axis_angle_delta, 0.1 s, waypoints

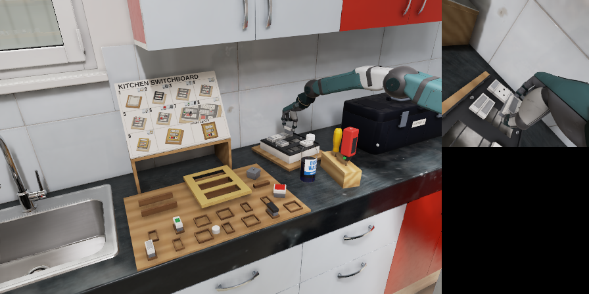R 188 -787 138, 2 -2 -100, 12 -99 2, 26, tips 15 17 124, 15 73 126, 6 44 65. Base. Camera 966 288 652, -33 -84 -42, -92 39 -6

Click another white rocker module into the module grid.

position: 0.5 0.2 -1.3; rotation: -0.11 0.25 -0.96 0.4; gripper: 1.2; thumb: 0.0 0.6 -0.1; index: 0.0 -0.7 -0.1; middle: 0.0 0.0 0.0
base: 0.0 0.0 0.0
